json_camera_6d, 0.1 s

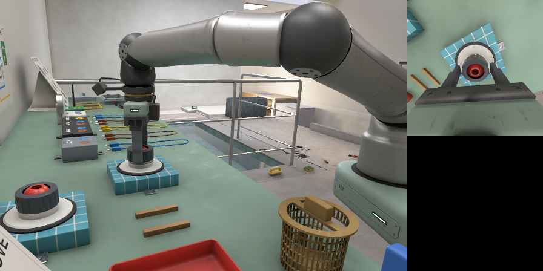R -147 37 670, -3 97 26, -5 -26 96, 70. Camera 283, 3 -97 -26
{"arm": {"position": [-0.147, 0.037, 0.670], "rotation": [-0.998, -0.011, -0.058, -0.053, -0.259, 0.964], "gripper": 0.070}}

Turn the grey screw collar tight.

{"arm": {"position": [-0.148, 0.036, 0.670], "rotation": [-0.882, 0.100, -0.460, -0.470, -0.241, 0.849], "gripper": 0.070}}
